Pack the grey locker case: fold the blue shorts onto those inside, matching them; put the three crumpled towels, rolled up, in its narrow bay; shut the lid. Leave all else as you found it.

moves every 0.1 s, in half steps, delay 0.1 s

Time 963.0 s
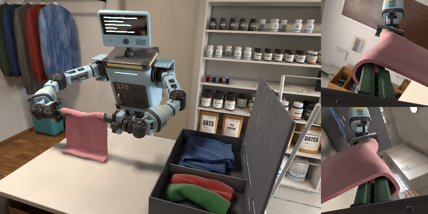C520 R383601509594487469483402490003e329582599 L424601495406486530492598519003e527588534

R500500500 L500500500502500499500
L500500500
hold
hold
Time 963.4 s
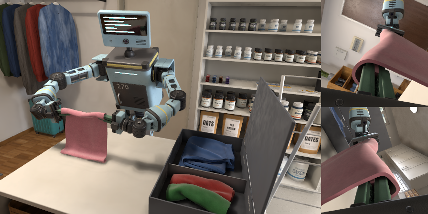C520 R383601509594487469483402490003e329582599 L424601496406486530492598519003e527588534

hold
hold
hold
hold
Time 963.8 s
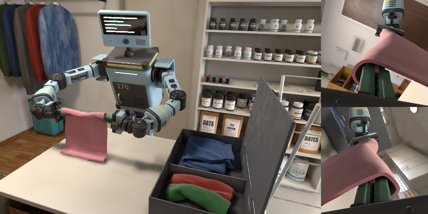C520 R383601509594487469483402490003e329582599 L424601495406486530492598519003e527588534

hold
hold
hold
R507504521508500499500 L507504521507502496500
R514508544516498497500 L514510542514504491500e540486506
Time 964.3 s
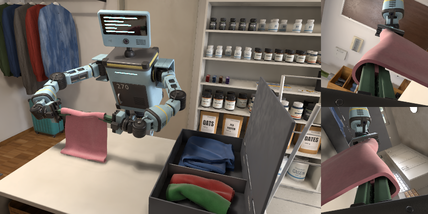C520 R383601509594487469483402490003e329582599 L424601495406486530492598519003e527588534

R516510554520498496500 L518512549516504491500e544478507
R514512550520498496500 L516514549516504492500e539478508
R516516548520498498500 L516520548518502492500e536480507
R516520548520496498500 L515522546520502491500e532480508
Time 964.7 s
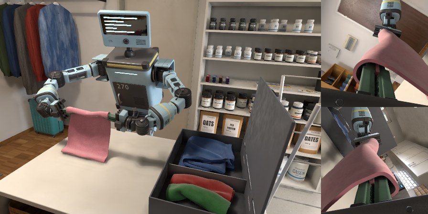C520 R386604519594489469481405477003e322580607 L428603505406489531499596530003e535584536

R516522548520496496500 L515524546520502489500e528482508
R515522546520498496500 L514522544518504490500e523480507
R514528544520498498500e487494523 L514530544518504490500e518482505
R512526544520498498500e489486518 L514528544518502490500e518482505
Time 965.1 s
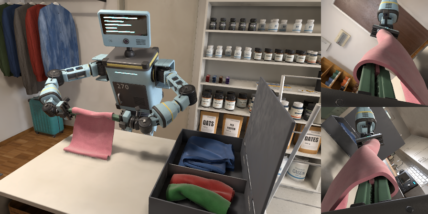C520 R390608529595491469479410462003e318580614 L431608515405491531506590543003e542580537

R514526542521498499500e490484514 L514528542518502490500e516484505
R514530544521498499500e490490516 L514532544517502488500e515492506
R514532542519498500500 L514532542515502489500e517498507
R511532541519498500500 L513532540515500489500e515502508
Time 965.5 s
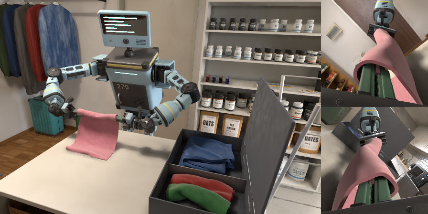C520 R393615538595495469478417449003e316578618 L434615525405495531513583554003e546578539

R513534540519500500500 L513536540515500489500
R513532540520500502500e494494513 L513536540515502487500
R513536540520498504500e496492508 L512536538515502487500
R512534536518500505500e496492508 L512536536512500486500
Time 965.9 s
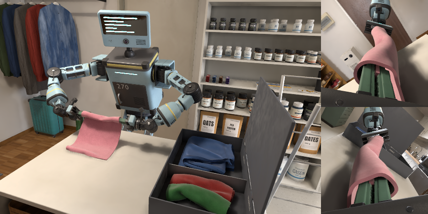C520 R396622547595500469479425437003e314578621 L437622534405500531520575563003e549578540

R512538536517502507500e496492508 L512540536510498484500
R512538536516504510500e495492510 L512540536508496480500
R511538534517506513500 L511540534507492477500
R511542532518510517500 L511542532505490475500
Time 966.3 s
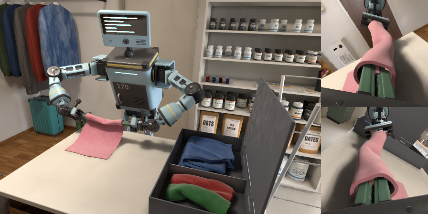C520 R398630555594509468482432429003e313576623 L440630542405509530528567569003e552578542

R509542529520512521500 L512544530504488473500
R509542529522514522500 L511544528505486469500e510492505
R508540525522516522500 L508542525506486468500e504490501
R506542523524516522500e497494505 L508544525506484468500e503496501
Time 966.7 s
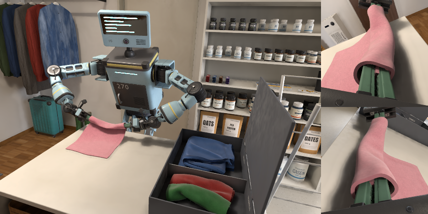C520 R401640562588527462484441421003e311575627 L442639548406527521534559573003e555578544

R504538520524516522500e500494500 L509540520506484468500e506508506
R505536515522518522500e499504503 L508538518506484468500e511522513
R502534514522518522500 L507534515506482468500e514540518
R500530513521516520500 L507530515507484470500e516552524
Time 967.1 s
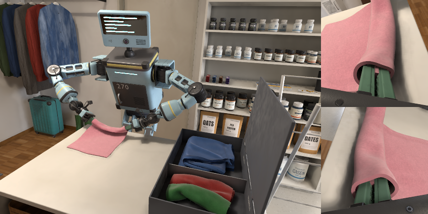C520 R402648566577548457482452414003e311575628 L443648553413548512537548580003e556580545

R498516507514510512500 L506518506505490482500e512534517
R497506503 Le504512507
R497502499501502502500 L503502497499498498500
L503500497
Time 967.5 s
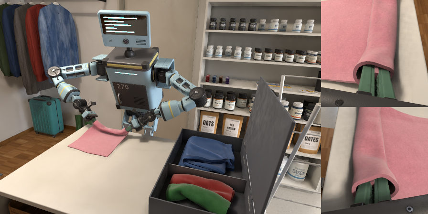C520 R402652568569559458480460411003e311578630 L444652555419559507536540584003e559587548

hold
R496498499
hold
hold
hold
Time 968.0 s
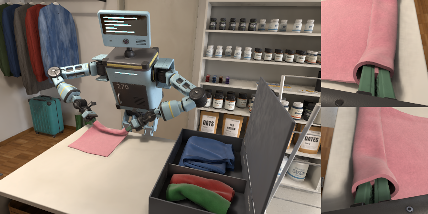C520 R402652568569559458480460411003e311579630 L444652555420559506536540584003e559587549

Re499510511
hold
Re499514515
hold
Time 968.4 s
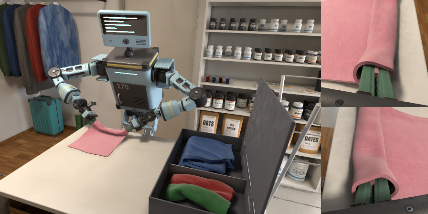C520 R403652568569559458480460411003e311580631 L444652555420559506536540584003e559587549

Re498518520
R495500497e497522524
R494500500506504498500e499514517 L503502495506496498500
R493498498515510493500e499496503 L501500496518490496500
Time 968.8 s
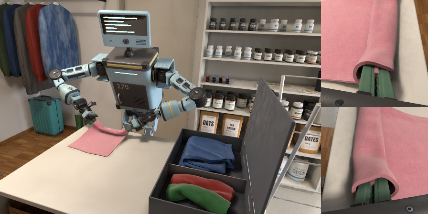C520 R403652568569559458479460411003e311584635 L444652555420559507536540584003e559587549

R494500496522514489500 L501500496524486496500e500502500
R494500496523514488500 L501500496526486496500
R496498495524512490500 L501500496526488496500e501504502
R496498495524512490500 L500498494525488494500
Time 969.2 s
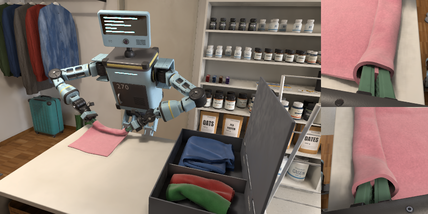C520 R402652568570560461469477408003e311583633 L444652555421560510529523593003e558587548

R497502497524514490500 L501500496525486494500e501506502
R496502495524514490500 L500500494525486494500
R496500495524514490500 L500500494526486496500
R496498493524514490500 L498498494525486494500
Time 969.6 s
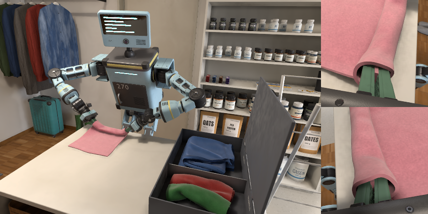C520 R402652568572561466460496409003e311581631 L444652554422561515521503598003e558588548

R496500495524516490500 L498500494525486494500
R496500493524516490500 L499500492525484494500
R496500493525516492500 L500500494525484494500
R496500495525514492500 L499500496525486494500
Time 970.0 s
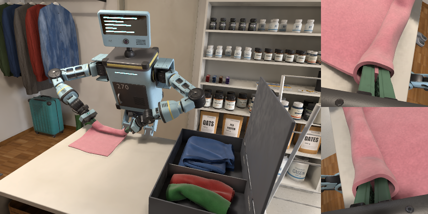C520 R402652567573561469451516415003e311582630 L443652553423562518510483598003e557588547

R497502497525514492500 L499500496525484494500e496490493
R497502497524516490500 L501500496525484492500
R496500495524516490500 L500500494525486492500
R497500497527516491500 L498500494525486494500
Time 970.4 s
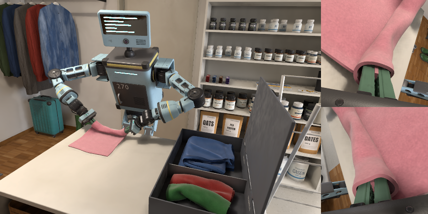C520 R402652566574561472443535425003e312582629 L443653552424562522498465594003e555587546

R497500497527516491500e502488487 L501500496525484492500
R496500495525514492500 L501500496525484492500
R496500495525514492500 L500500494525484492500e493488492
R496502495525516494500 L500500494525484492500e486474483
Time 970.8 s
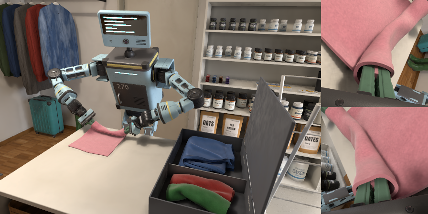C520 R402652565575561476439552440003e312581627 L442653552425561525485448584003e555588546

R496502493525516494500 L498498492525484492500
R498500492525516492500 L499500492527484491500
R498500494525516492500 L499500492525484492500
R496500495527516493500 L499500492525484492500
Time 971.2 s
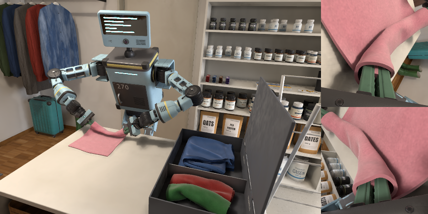C520 R401652563576561478436565459003e313581626 L442653550426561528473434570003e551583542

R496500493527516493500 L499500492524484490500
R496502493525516494500 L499500492526484489500
R496502493525516492500e504490488 L497500490527484491500
R496500493527516491500e505482482 L498500492525484492500
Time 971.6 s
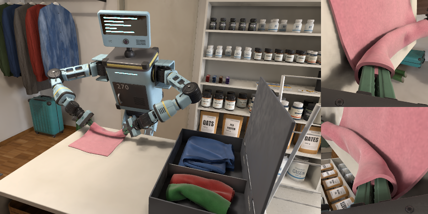C520 R401653562577560481437575480003e313581624 L442653548426560530460425553003e547578539

R495500491525516494500e506478479 L499500492524484490500
R498502492525516494500e507478477 L499500492524484490500
R497498490527518493500e509476476 L499498490524484490500
R495500491527518493500e509478476 L499502490527484491500
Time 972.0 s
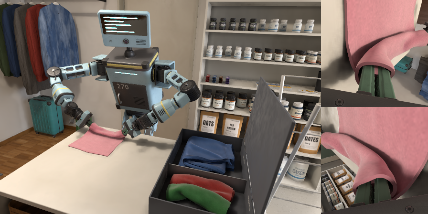C520 R400653560579559483440580503003e315577619 L441653547427560533450420533003e544574537

R496500493520512496500e507482483 L498498492519488494500
Re504494492
R500498500 L500500500501498497500
hold
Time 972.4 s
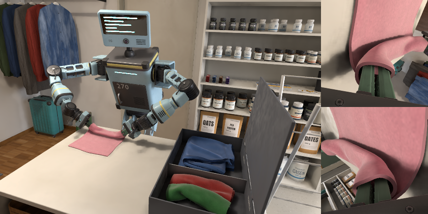C520 R399653559579559484443581516003e316574616 L441653545427559534445419520003e541572536

hold
hold
L502498499500500500510
L502498499500500500506
hold
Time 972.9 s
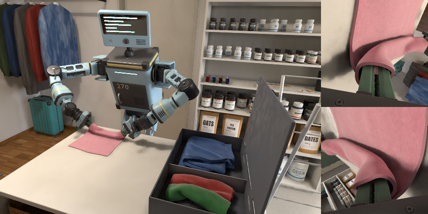C520 R399653559579559484443581516003e316574616 L441653546427559534444419520008e541572536

hold
hold
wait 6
L502500499501500502500
L504498499
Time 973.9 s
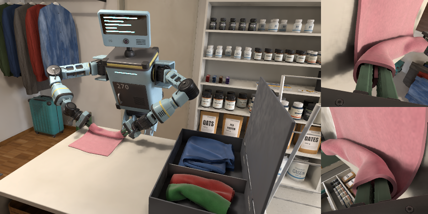C520 R399653559579559484443581516003e316574616 L441653546427559534444419520008e541572536

L507496496
L511494494
L515494493
L515492495
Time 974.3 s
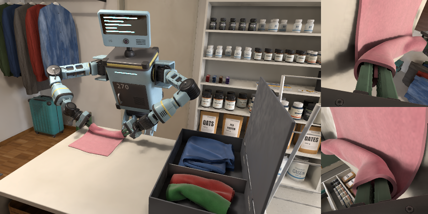C520 R399653559579559484443581516003e316574616 L443652545426558534445419520008e543572537

L516490492
L520490491
L522490491
R500500500500502500500 L522488491
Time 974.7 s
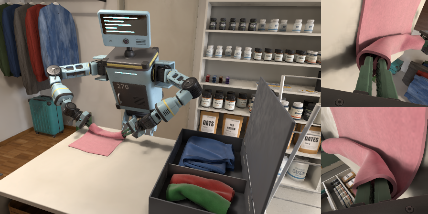C520 R399653559579559484443581516003e316574616 L447650543426558534445419520008e546571538

L520488491
L520488491
L522488491
L522490491
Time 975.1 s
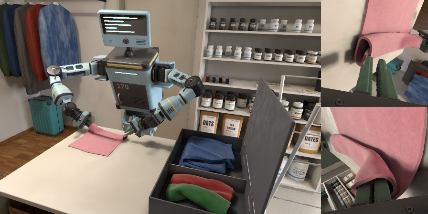C520 R399653559579559483443581516003e316574616 L451647541426559534445419520008e551569540

L520490491
L515492493
L507496496
hold
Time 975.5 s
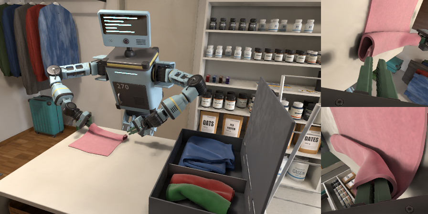C520 R399653559579559483443581516003e316574616 L455645539426559534445419520008e554567542

hold
L494496502492504501500
L489494504484510501504
L487492504479512501500
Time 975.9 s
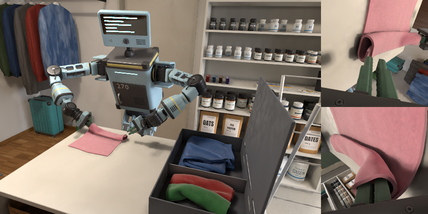C520 R399653559579559483443581516003e316574616 L454645539427560533446420525008e554567542

L487494504479512501500
L487494504479514501500
L487494506479514501503
L487494504477512499500
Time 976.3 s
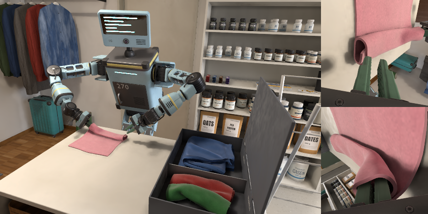C520 R399653559579559483443581516003e316574616 L452643540430564531450425542015e551564541

L485494505477514499500
L485496505477514501503
L487498504475514502505
L487498504475516500500
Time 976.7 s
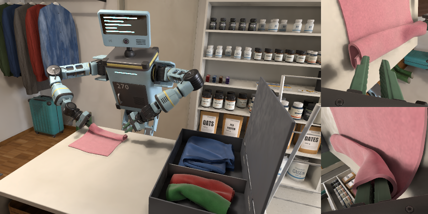C520 R399653559579559483443581516003e316574616 L448642541432569526455433560020e548559539

L487498504475516500500
L487502506477518501500
L485502505477522501500
L485502507479526501500
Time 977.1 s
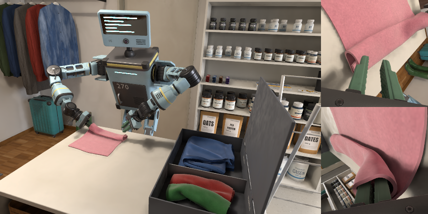C520 R399653559579559483443581516003e316574616 L445642542435572522466446577020e542554538

L487502506480526502503
L488504508480526502500
L488504508480524502500
L487504506480524502500e470482493
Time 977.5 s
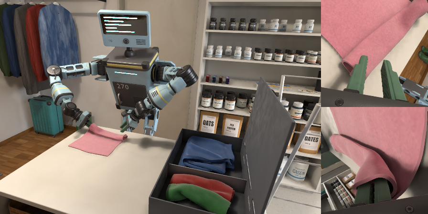C520 R399653559579559483443581516003e316574616 L442643544438575523483459589023e537553536

L487504506479526501500e470486493
L488506508479526501500e473488494
L490506508482524502500
L489506506482522502500
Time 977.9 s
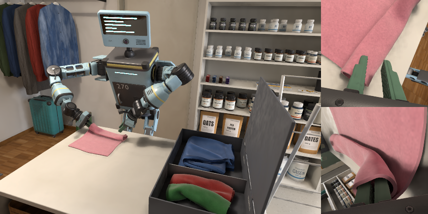C520 R399652559579559483443581516003e316574616 L440644546441578522501473596023e531550534

L492512507482522502503
L490506503482522502500
L491508505484520501500
L491508505484520501500
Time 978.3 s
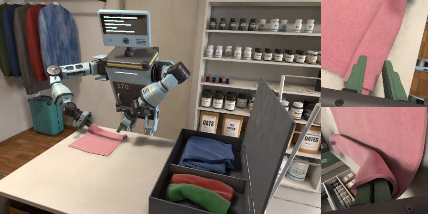C520 R399653559579559483443581516003e316574616 L437646547444580521518487597026e526549533

L492508502484520501500
L492510502485518501500
L492514502487514500500
L492522502492508501500
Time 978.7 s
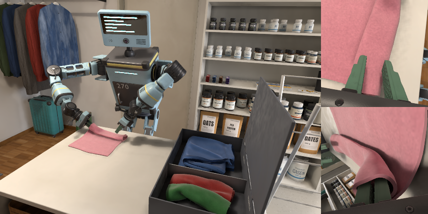C520 R399653559579559483443581516003e316574616 L436648548446582520532498595026e520547533

L494528502
L498522501
hold
hold
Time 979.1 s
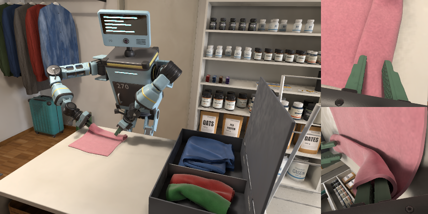C520 R399653559579559483443581516003e316574616 L435652548446582519534500594026e514548532

hold
L500502500
L501506502
L501510502
L500510500
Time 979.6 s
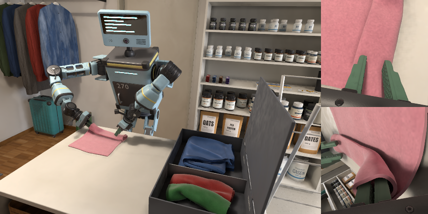C520 R399653559579559483443581516003e316574616 L435653549446582519534500594026e514548532

L500508500
L500506500
L500508500
L500508500
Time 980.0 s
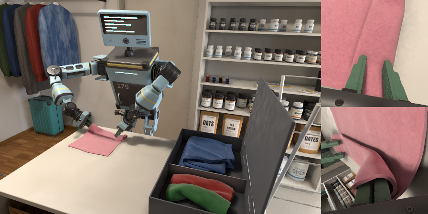C520 R399653559579559483443581516003e316574616 L435655549446582519534500594026e513549532

L500508500
L500508500
L500508500
L500510500
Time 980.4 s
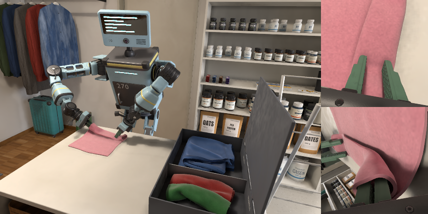C520 R399653559579559483443581516003e316574616 L435656549446582520534500594026e512550532

L500498500
hold
hold
hold
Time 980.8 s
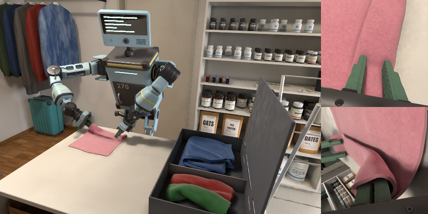C520 R399653559579559483443581516003e316574616 L435656549446582519534500594026e512550532

hold
hold
R500500500500500500510
R500500500500500500506
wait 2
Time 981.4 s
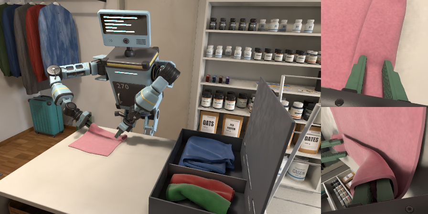C520 R399653559579559483443581516008e316574616 L435656549446582520534500594026e512550532

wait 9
R498498501500498500500
R494498502502498499500
R492496501
R488494502
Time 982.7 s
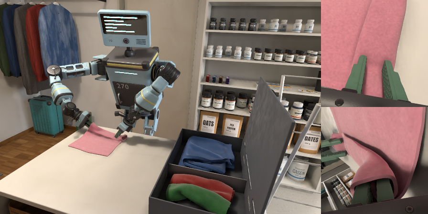C520 R399652559579559485443581517008e316573616 L435656549446582520534500594026e512550532

R484492503
R482492504
R480492504
R478490505
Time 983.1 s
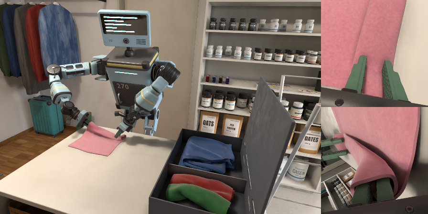C520 R396651560579559484444581516008e315572618 L435656549446582520534500594026e512550532

R477490506 L500500500499500498497
R477488506 L500500500499500498496
R477488506
R474488504 L502502499500500500503
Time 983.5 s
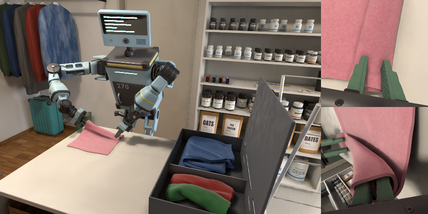C520 R391648561579559484444581516008e313571622 L435656549446582519534500594022e511549532

R477490506
R476488504
R477488506 L500500500
R482492504
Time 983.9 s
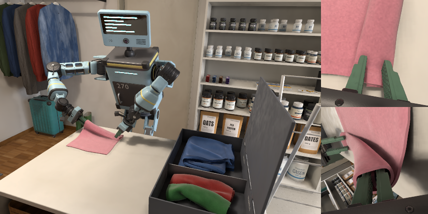C520 R386646562579559484444581517008e311569626 L435656549446582519534500594025e512550532

hold
hold
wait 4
L500502500
L500504500502500499500
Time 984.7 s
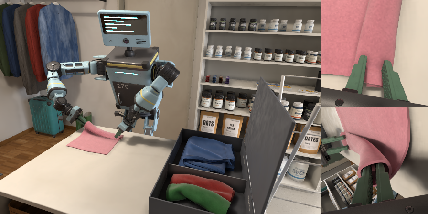C520 R384645562579559485443581517008e311569628 L435656549446582519534500594025e512549532

hold
L500504500
L500504500
L500506500
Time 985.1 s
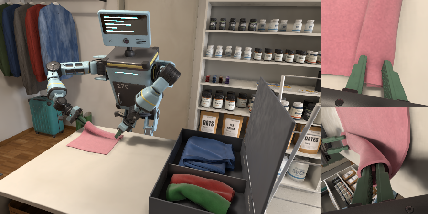C520 R384645562579559485443581517008e311569628 L435657549446582520534499594025e513551531

hold
L500500500
hold
hold
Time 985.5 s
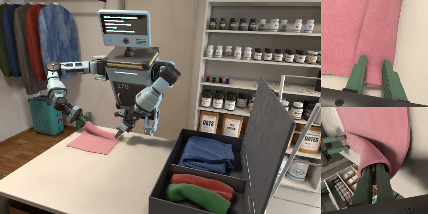C520 R384645562579559485443581517008e311569628 L435657549446582520534499594025e513551531

hold
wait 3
R496498501497498503500
R492494502496496506500
R490492501494494506500
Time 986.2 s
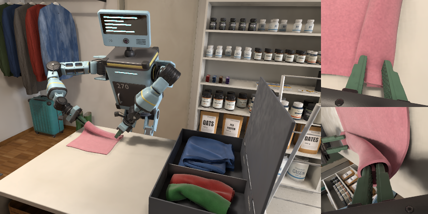C520 R383645563579560484442580515008e311568628 L435657549446582520534499594025e513551531

R488492502494494506500
R486490502492492507500
R484488503489488510500
R484488503487488513500
